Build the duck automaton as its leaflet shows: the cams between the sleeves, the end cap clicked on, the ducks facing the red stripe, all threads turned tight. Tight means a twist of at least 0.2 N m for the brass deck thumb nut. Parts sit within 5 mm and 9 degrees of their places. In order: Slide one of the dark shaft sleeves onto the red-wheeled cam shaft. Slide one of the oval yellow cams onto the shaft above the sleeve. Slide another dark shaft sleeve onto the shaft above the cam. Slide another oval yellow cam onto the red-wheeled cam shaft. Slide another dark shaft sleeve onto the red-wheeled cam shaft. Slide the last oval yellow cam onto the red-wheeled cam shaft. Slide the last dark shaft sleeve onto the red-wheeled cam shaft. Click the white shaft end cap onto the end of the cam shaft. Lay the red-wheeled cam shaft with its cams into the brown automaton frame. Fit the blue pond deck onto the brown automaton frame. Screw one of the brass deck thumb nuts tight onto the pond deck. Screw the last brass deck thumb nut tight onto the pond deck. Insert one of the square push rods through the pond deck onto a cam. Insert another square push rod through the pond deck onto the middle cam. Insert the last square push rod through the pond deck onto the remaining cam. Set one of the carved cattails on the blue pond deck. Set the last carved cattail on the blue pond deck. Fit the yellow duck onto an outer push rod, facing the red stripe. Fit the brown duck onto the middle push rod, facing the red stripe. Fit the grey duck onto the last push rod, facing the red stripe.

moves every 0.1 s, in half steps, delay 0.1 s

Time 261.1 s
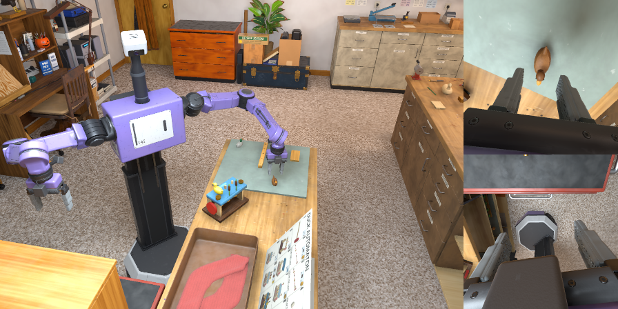C533 R345697470500600500400500500094e292675526 L549759600499600500599501510048e512690674

hold
hold
hold
L500520500500502500500
L498540499
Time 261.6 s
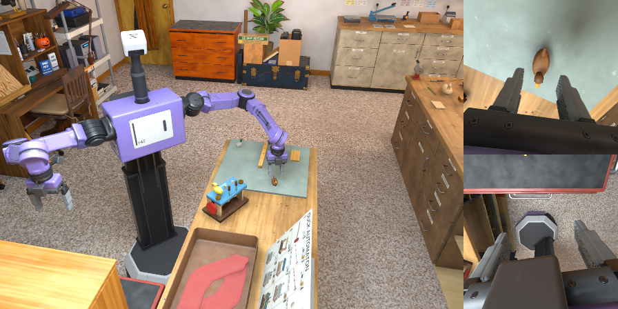C533 R345697470500600500400500500094e292675526 L550760600500600500600500510048e512690674

L498558499
L498562499
L500554500
L500544500
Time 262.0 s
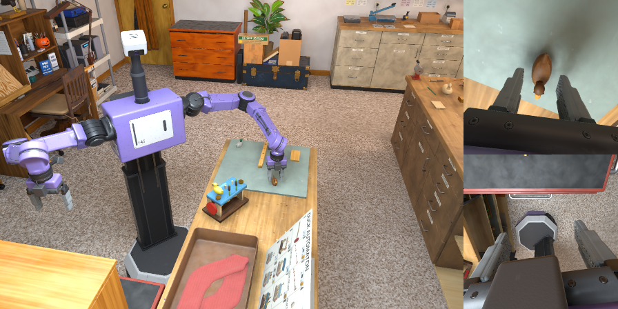C533 R345697470500600500400500500094e292675526 L549770600500600500600500509048e513693672

L500526500
hold
hold
L500500500500500500460
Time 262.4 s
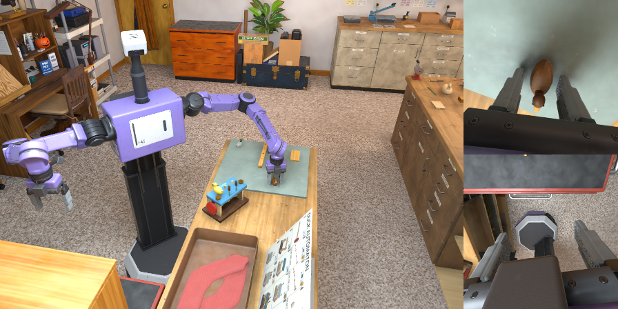C533 R345697470500600500400500500094e292675526 L549773600500600500600500509048e513694671

L500500500500500500460
L500500500500500500460
L500498500500500500490
L500498500500500500490
L500498500500500500490
L500500500
hold
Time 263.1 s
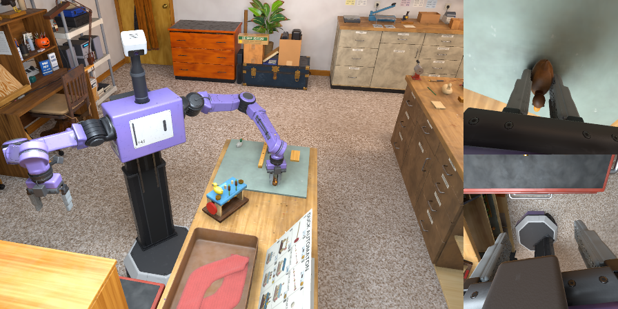C533 R345697470500600500400500500094e292675526 L549773600500600500600500509029e513694671

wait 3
L497482500500502500500
L493462500500506500500
L477448498500516500500
L459446495500528500500
L446450495500538500500
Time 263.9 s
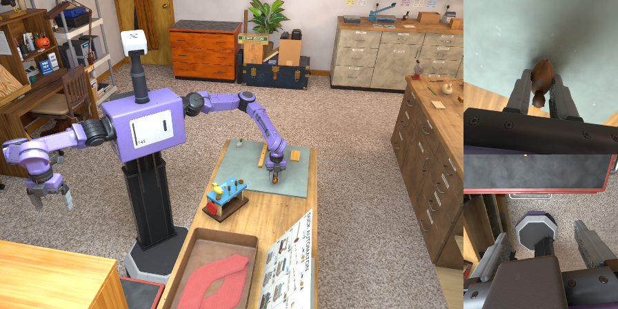C533 R345697470500600500400500500094e292675526 L547767600500600500600500504029e512691674

L442454494500544500500
L445458494500546500500
L448462493502546501500
L450464493502546501500
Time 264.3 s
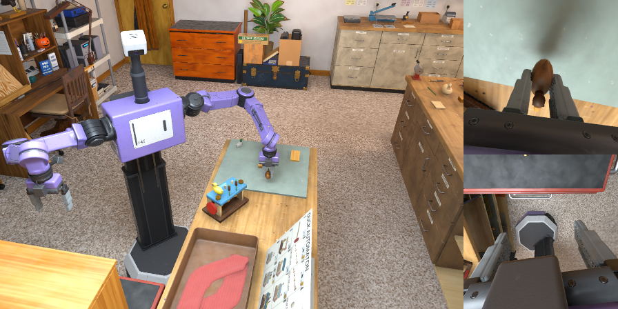C533 R345697470500600500400500500094e292675526 L538760599501600500598499479029e511687677

L453468493502546501500
L456468489500548500500
L456472489500548500500
L457474488500548500500
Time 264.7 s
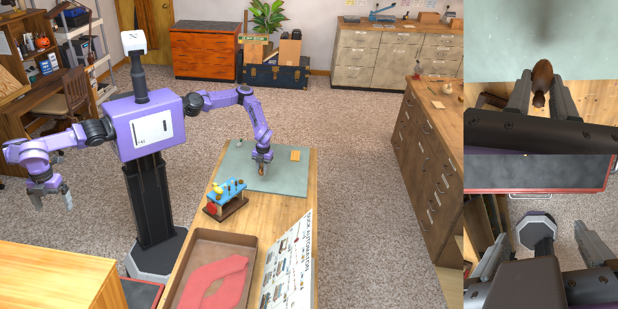C533 R345697470500600500400500500094e292675526 L530754598500600500588500453029e510686678

L458476486500546500500
L458476483500546500500
L459478482500546500500
L460478480500546500500
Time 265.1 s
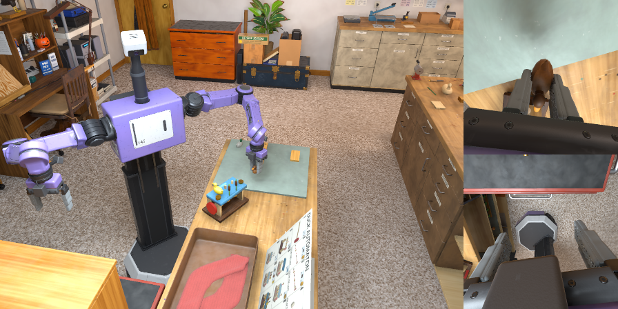C533 R345697470500600500400500500094e292675526 L523750595501600500572499430029e511686678

L461480481502546501500
L460482480502546501500
L461482479500548500500
L462484477499548502500e506516482
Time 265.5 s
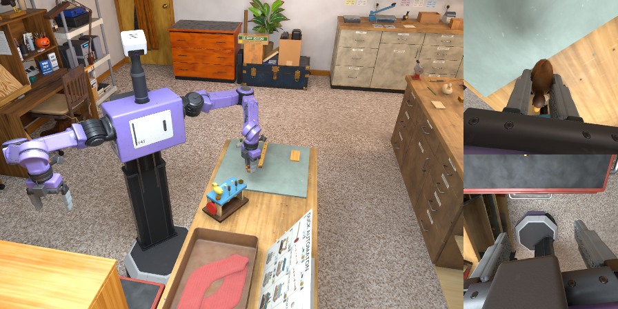C533 R345697470500600500400500500094e292675526 L516746592501600500550500414029e512687675

L462484477499546502500e507520478
L462486474500546500500
L462486474500546500500
L461486471500546500500
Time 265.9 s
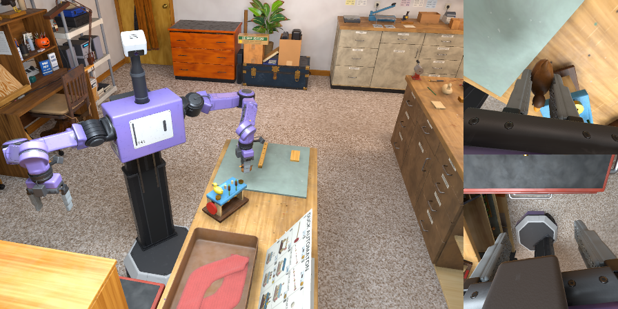C533 R345697470500600500400500500094e292675526 L510744588500600500525500403029e513690671

L463486470500546500500
L464486468500546500500
L465486467500548500500
L465486464500548500500
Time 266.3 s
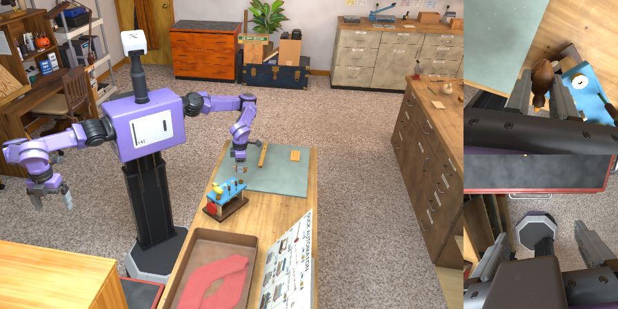C533 R345697470500600500400500500094e292675526 L503741583500600500497500400029e515693665

L464486461500546500500
L464488458500546500500e507526443
L463488455500546500500
L464488451500546500500
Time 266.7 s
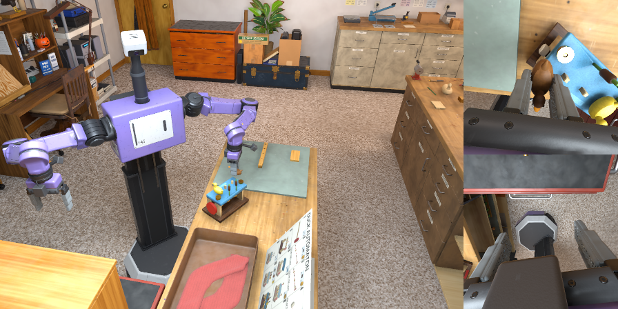C533 R345697470500600500400500500094e292675526 L497739576501600500470500405029e517697655

L465488447500546500500
L464488444500544500500
L466490445499540502500
L470492450497534500500e492520437
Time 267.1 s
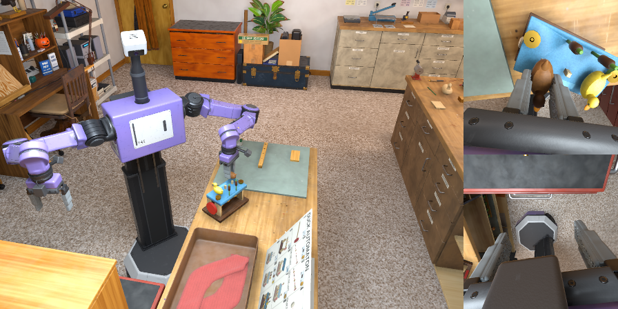C533 R345697470500600500400500500094e292675526 L491737567501600500446501416029e517700643

L477498458497526500500
L484510471498516499500
L491522486500508500500
L496520495
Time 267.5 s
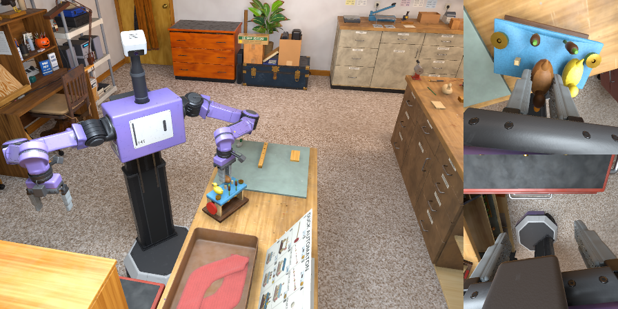C533 R345697470500600500400500500094e292675526 L487737560500600500434500425029e516703637

L500512500
hold
hold
hold
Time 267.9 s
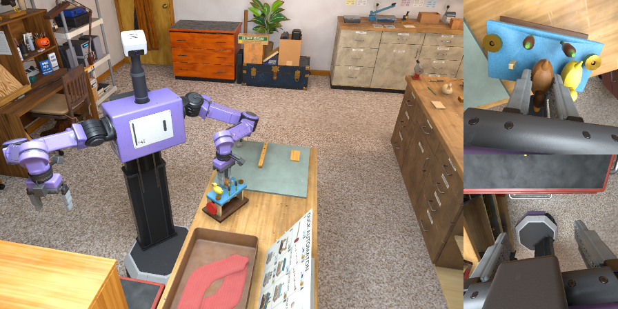C533 R345697470500600500400500500094e292675526 L487740560500600500434500425029e515704637

L499510502
L497522500501500498500
L499528502
L500524500
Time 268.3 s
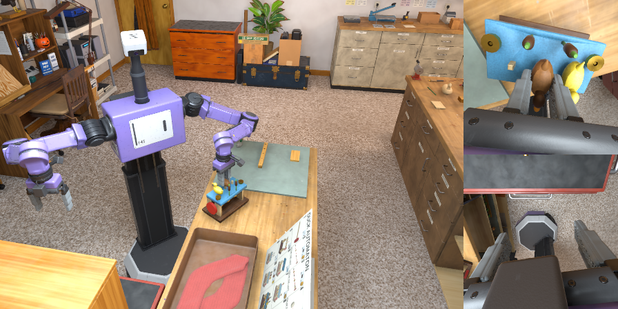C533 R345697470500600500400500500094e292675526 L487742560501600500434501425029e515705637

L500516500
L500508500
hold
hold
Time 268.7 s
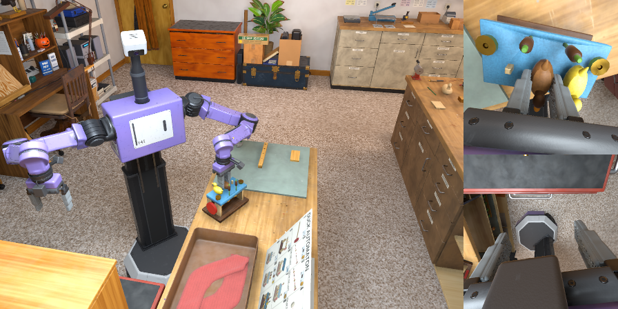C533 R345697470500600500400500500094e292675526 L487744560501600500434501425029e515706637

L500504500
L500506500
L500506500
hold
hold
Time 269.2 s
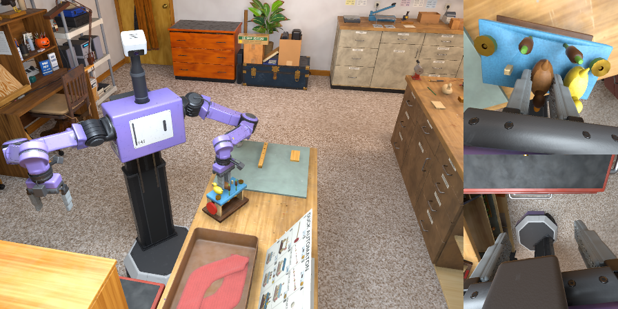C533 R345697470500600500400500500094e292675526 L487745560501600500434501425029e515707637

L500502500500502500510
L500502500500502500506
hold
hold
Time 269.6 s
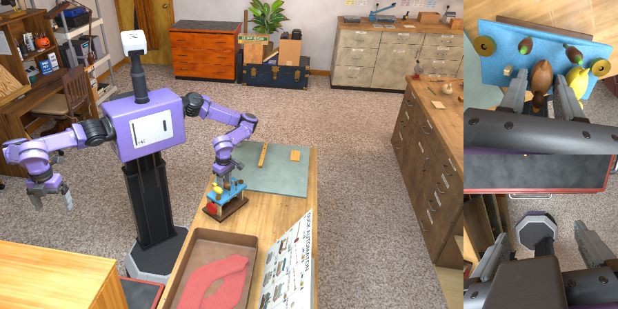C533 R345697470500600500400500500094e292675526 L487745560501600500433501426035e515707637

L499496502
L499480502
L500460500e505482494
L500440500e507472490
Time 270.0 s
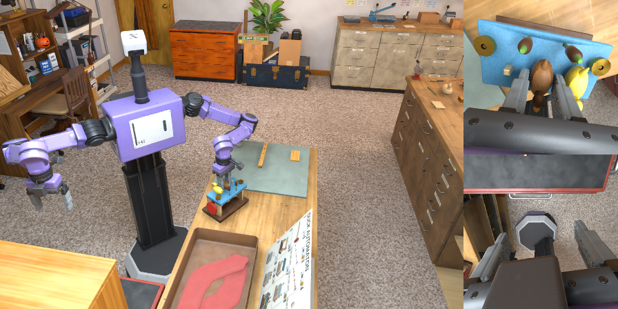C533 R345697470500600500400500500094e292675526 L487744560501600500433501426035e515705637

L500430500
L500434500
L500446500
L500466500
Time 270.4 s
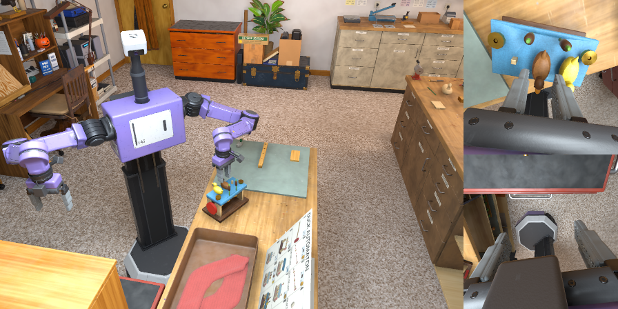C533 R345697470500600500400500500094e292675526 L487733560501600500433501426035e516699635

hold
hold
hold
hold
B499500508
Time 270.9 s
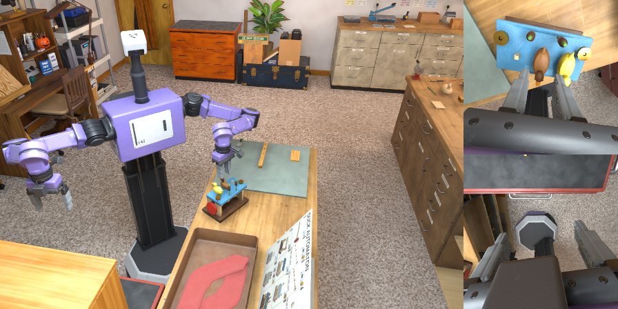C533 R345697470500600500400500500094e292675526 L487730560501600500433501426035e517698635

B496500521
R502500501 L502500501 B493500538
R505498504 L504500505 B491500552
B489499564
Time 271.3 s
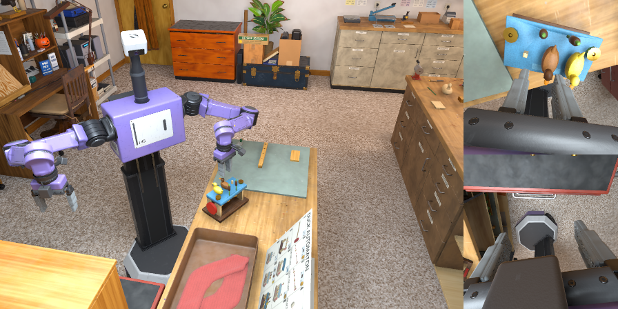C533 R355697469500600500400500493094e299675520 L490730568501600500438501421035e514698648

L504500505500498500500 B487499573
R503500500 L500500503 B486499578
B486499579
B486499577
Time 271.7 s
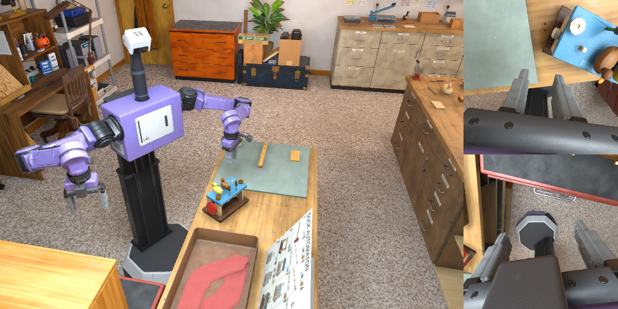C533 R384697470500600500404500473094e320675508 L496730595501600501456501410035e502697679

B487499572
B489499564
B491499552
R498500499 L500500497 B493500537
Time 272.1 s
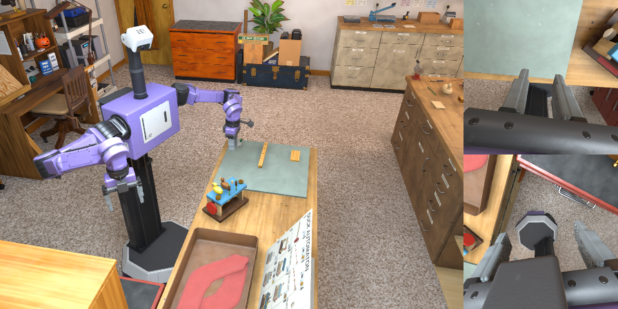C533 R411697477500600500411500455094e340674501 L496730621501600501474501403035e487697703

R497500498 B496500520
R495500496
R495500496 L499500494
L501500496
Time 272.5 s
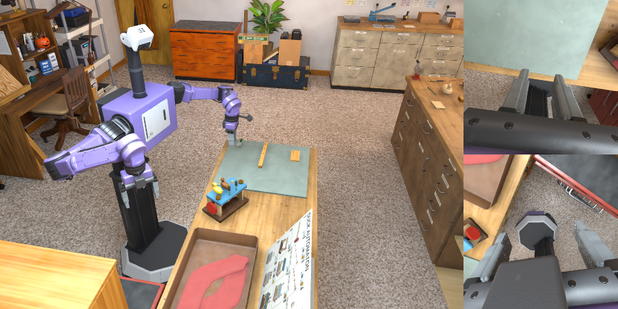C533 R418697479500600500413500450094e343675501 L495730628501600501480501402035e484697708

hold
hold
hold
hold
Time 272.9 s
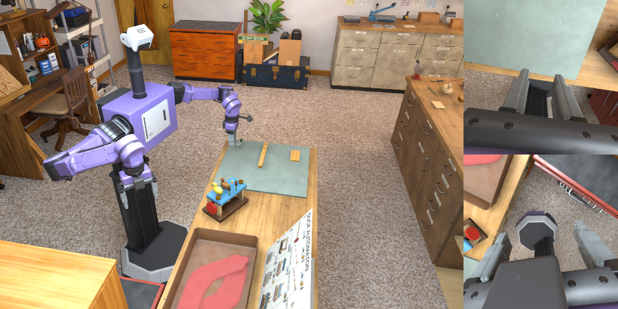C533 R417697479500600500413500450094e343675501 L495730627501600501479501402035e484697707

hold
L505508521500494500513
L507518545500486500500
L511528573500474500500
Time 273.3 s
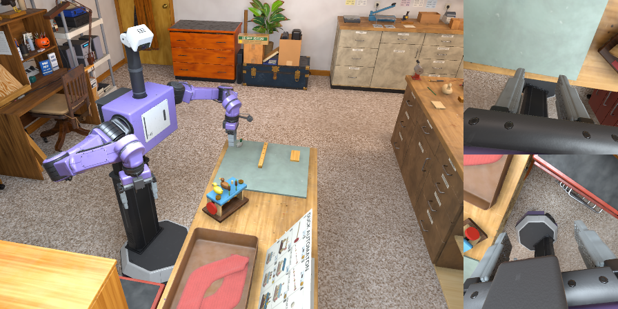C533 R417697479500600500413500450094e343675501 L496731630501600501482501402048e483697710

L512534588500464500500
L513536594500456500500e448496583
L513536590500454500500
L512534584500452500500
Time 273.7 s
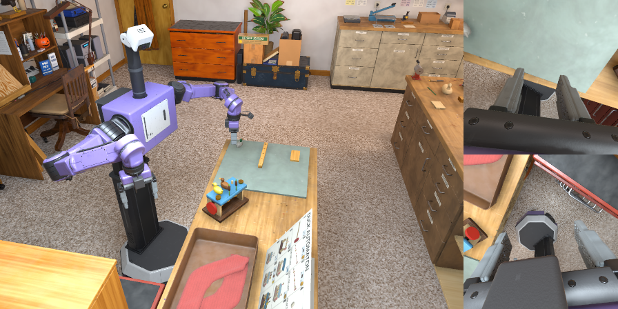C533 R417697479500600500413500450094e343675501 L498737645501600501505500400048e475697724

L512532581500454500500
L512530578500452500500
L512530578500452500500
L513530577500452500500
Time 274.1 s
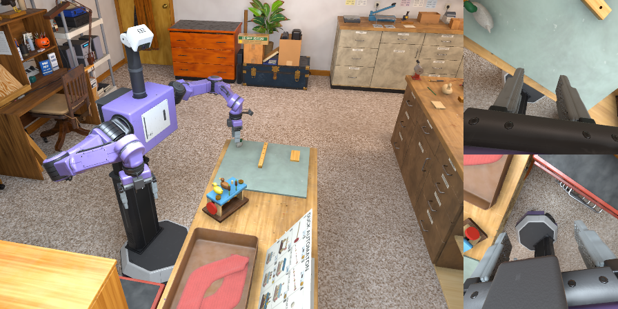C533 R417697479500600500413500450094e343675501 L500743660500600500536500407048e466692735

L513530577500454500500
L512530578500454500500
L512532581500452500500
L511534586500452500500
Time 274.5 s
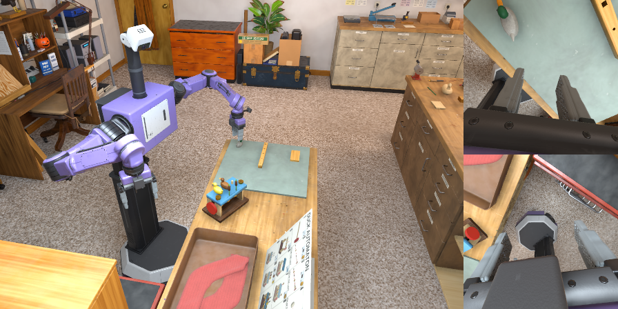C533 R417697479500600500413500450094e343675501 L502748671500600500557500418048e457685742

L513536590500454500500
L515536591500458500500
L513538587500464500500
L510542567500474500500
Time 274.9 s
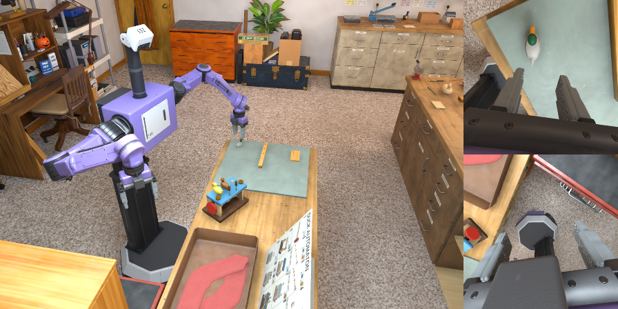C533 R417697479500600500413500450094e343675501 L505754687500600500576500435048e449679746

L506542542500484500500
L503530520
hold
hold
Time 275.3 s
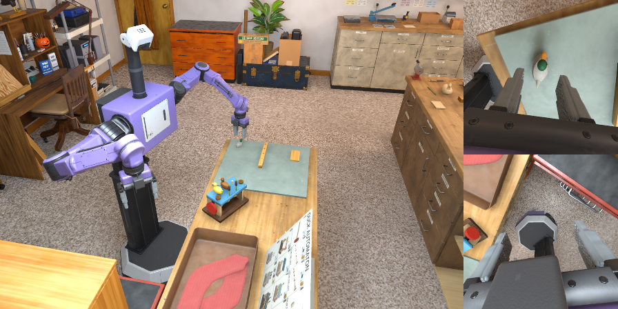C533 R417697479500600500413500450094e343675501 L505759692500600500581500441048e448678747

hold
L500500500
hold
L500512500
L500530497
L500548497
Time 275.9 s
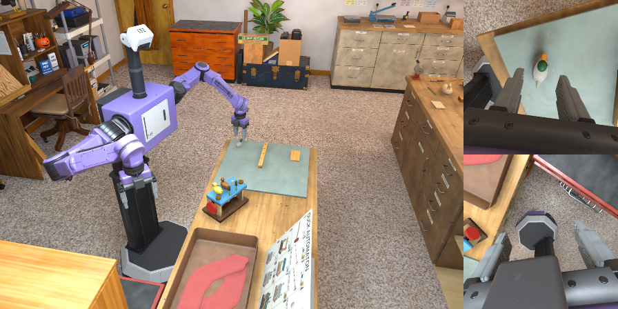C533 R417697479500600500413500450094e343675501 L505760692500600500581500441048e448679747

L500560497
L500558500
L500550500
L499534502
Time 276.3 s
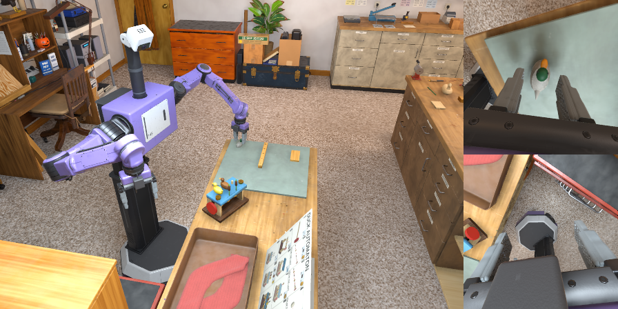C533 R417697479500600500413500450094e343675501 L505770692500600500581500441048e451682746

L498520499
hold
hold
L502498501500500500460
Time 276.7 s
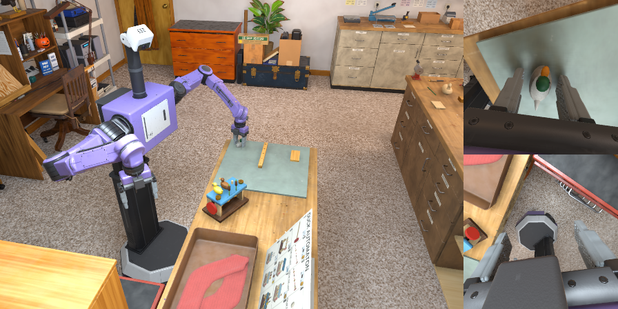C533 R417697479500600500413500450094e343675501 L505773692500600500581500441048e451683745

L502498501500500500460
L502498501500500500470
L500500500
hold
hold
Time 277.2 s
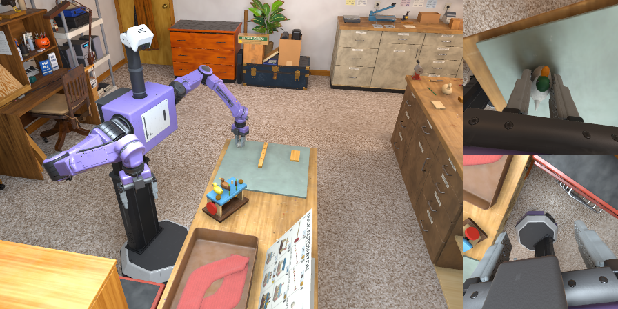C533 R417697479500600500413500450094e343675501 L505773692500600500581500441029e451683745

L498482496
L498464489500498500500
L497454460500490500500
L493458425500484500500
L491464394500474500500
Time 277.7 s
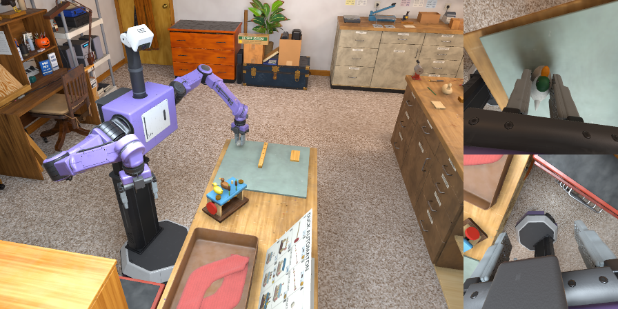C533 R417697479500600500413500450094e343675501 L505768688500600500582500443029e452683745

L492466377500468500500
L491466371500462500500
L488464369500458500500e571560438
L488464372500454500500
